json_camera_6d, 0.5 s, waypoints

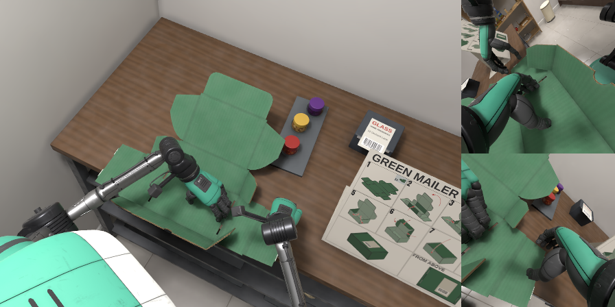R 113 185 1159, -9 53 84, 38 -76 52, 62, tips 15 8 124, 21 85 125, 4 85 125, -13 86 121, -28 88 109. L -70 153 1197, -4 52 85, -86 -45 23, 77, tips 15 -1 124, 21 -93 125, 4 -93 125, -13 -94 121, -27 -93 108. Base. Camera 1124, 5 -52 -85
{"right": {"position": [0.113, 0.185, 1.159], "rotation": [-0.921, -0.366, 0.134, 0.380, -0.764, 0.521], "gripper": 0.062, "thumb": [0.015, 0.008, 0.124], "index": [0.021, 0.085, 0.125], "middle": [0.004, 0.085, 0.125], "ring": [-0.013, 0.086, 0.121], "little": [-0.028, 0.088, 0.109]}, "left": {"position": [-0.070, 0.153, 1.197], "rotation": [-0.502, 0.727, -0.468, -0.864, -0.449, 0.229], "gripper": 0.077, "thumb": [0.015, -0.001, 0.124], "index": [0.021, -0.093, 0.125], "middle": [0.004, -0.093, 0.125], "ring": [-0.013, -0.094, 0.121], "little": [-0.027, -0.093, 0.108]}, "base": [0.000, 0.000, 0.000]}

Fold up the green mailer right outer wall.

{"right": {"position": [0.108, 0.231, 1.119], "rotation": [-0.788, -0.608, 0.095, 0.615, -0.783, 0.095], "gripper": 0.062, "thumb": [0.015, 0.008, 0.124], "index": [0.021, 0.085, 0.125], "middle": [0.004, 0.085, 0.125], "ring": [-0.013, 0.086, 0.121], "little": [-0.028, 0.088, 0.109]}, "left": {"position": [-0.113, 0.116, 1.203], "rotation": [-0.388, 0.777, -0.497, -0.921, -0.353, 0.166], "gripper": 0.078, "thumb": [0.015, 0.000, 0.124], "index": [0.021, -0.093, 0.125], "middle": [0.004, -0.092, 0.125], "ring": [-0.013, -0.093, 0.121], "little": [-0.028, -0.095, 0.107]}, "base": [0.000, 0.000, 0.000]}
